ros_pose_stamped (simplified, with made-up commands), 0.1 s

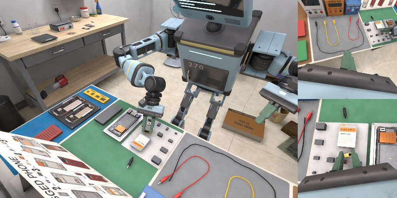R 598 -66 878, 50 14 -85, 29 -96 1, 23. L 457 305 1042, 58 -27 -77, -44 -90 -1, 0. Base. Camera 984 209 1452, -63 -44 -64, -57 82 0
right_pose: {position: {x: 0.5977, y: -0.0657, z: 0.8783}, orientation: {x: -0.953, y: -0.140, z: -0.267, w: 0.036}}
right_gripper: {position: 0.0231}
left_pose: {position: {x: 0.4567, y: 0.3053, z: 1.0418}, orientation: {x: 0.917, y: -0.211, z: 0.331, w: 0.073}}
left_gripper: {position: 0.0000}
base: {forward: 0.0000, left: 0.0000, turn_left: 0.000}

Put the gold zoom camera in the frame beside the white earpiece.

right_pose: {position: {x: 0.5981, y: -0.0677, z: 0.8990}, orientation: {x: -0.953, y: -0.138, z: -0.267, w: 0.035}}
right_gripper: {position: 0.0192}
left_pose: {position: {x: 0.4567, y: 0.3053, z: 1.0417}, orientation: {x: 0.917, y: -0.211, z: 0.331, w: 0.073}}
